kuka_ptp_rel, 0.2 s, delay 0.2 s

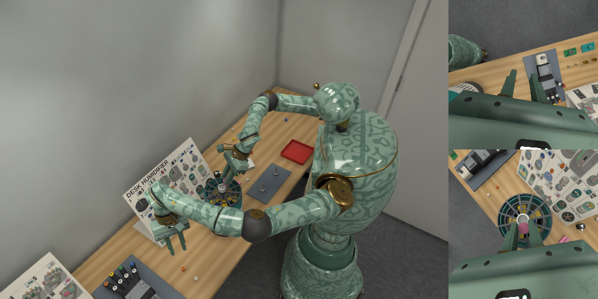R joints 104 -4 -83 89 -137 95 24, 464 159 296, 38 31 -87, 66 -75 2, 21. L joints 123 49 -115 59 146 -139 11, 519 502 321, -22 26 -94, 74 67 1, 28. Torso joints 324. Base. Camera 169 930 1251, 25 -67 -69, -95 -30 -6

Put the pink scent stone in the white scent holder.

R: PTP_REL {A1 -0.32, A2 -0.58, A3 -0.21, A4 -1.38, A5 0.04, A6 -0.60, A7 -0.49}
R: GRIP(0.0)
L: PTP_REL {A1 -0.07, A2 -0.03, A3 0.04, A4 -0.12, A5 -0.05, A6 0.03, A7 -0.10}
